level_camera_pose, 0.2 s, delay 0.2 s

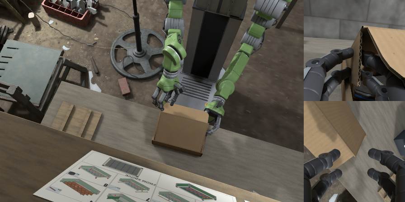R 37 1184 476, -14 86 -50, -72 -43 -54, 43, tips 19 -29 147, 18 30 147, -18 30 147, -18 -29 146. L 227 1292 379, -44 2 -90, -89 -8 44, 0, tips 18 6 146, 18 -8 146, -18 -11 147, -18 3 146. Base. Camera 1400, -1 92 38, 100 2 0
R509796369486586450428457446043t500500500i500500500m500500500r500500500 L557823345456502410411492544000t500500500i500500500m500500500r500500500 B500500500

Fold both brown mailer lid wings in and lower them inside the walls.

R533798360496593464466465413043t500499500i500501500 L557823345455501411411491545000t500486492i500515493m500517493r500481489
